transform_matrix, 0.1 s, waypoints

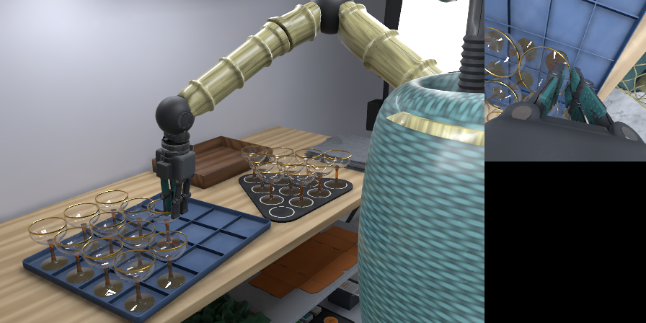R 660 112 132, 10 1 -99, -98 -15 -10, 12. Camera -215 770 631, 66 -67 -34, -72 -69 -3
matrix: 0.152 -0.983 0.101 0.660 -0.988 -0.152 0.009 0.112 0.006 -0.101 -0.995 0.132; gripper: 0.012

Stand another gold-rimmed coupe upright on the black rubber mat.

matrix: 0.152 -0.983 0.104 0.659 -0.988 -0.151 0.012 0.109 0.004 -0.105 -0.994 0.158; gripper: 0.000
